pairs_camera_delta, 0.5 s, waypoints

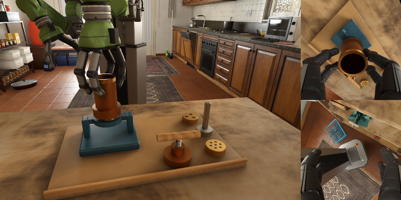R -362 -179 858, 47 83 30, -69 56 -46, 126, tips 18 -74 147, 18 74 147, -18 74 147, -18 -74 147. L -113 -36 485, 1 92 40, 49 -35 80, 51, tips 18 33 147, 18 -34 147, -18 -33 147, -18 30 146. Base. Camera 328, 0 -92 -39

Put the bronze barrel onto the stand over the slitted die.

R: position x=+0 y=+1 z=-1 rotation rx=+0.1 ry=+0.0 rz=+0.0 | L: position x=-3 y=+2 z=-2 rotation rx=-0.7 ry=-56.6 rz=-24.3 grip=-25 thumb thumb_x=+0 thumb_y=-15 thumb_z=-3 index index_x=+0 index_y=+3 index_z=+0 middle middle_x=+0 middle_y=+0 middle_z=+0 ring ring_x=+0 ring_y=-2 ring_z=-1 | base forward=+0 left=+0 turn_left=+0.0
